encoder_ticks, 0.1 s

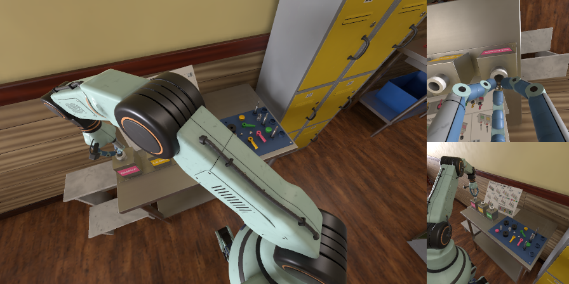R joints -41 45 62 -6 66 -9, 470 418 160, 0 0 -100, 62 79 0, 11, tips 0 -12 146, 13 7 146, -12 7 146. Torso joints 274. Base. Head -21 57. Camera 38 185 703, 51 -20 -84, -36 -93 0
1579,2564,2759,1982,2801,1950,11,0,-12,146,13,7,146,-12,7,146,274,0,0,2048,1806,2694

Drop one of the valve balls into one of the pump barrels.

1579,2567,2762,1982,2794,1950,0,0,-4,142,0,0,140,1,1,139,274,0,0,2048,1806,2694
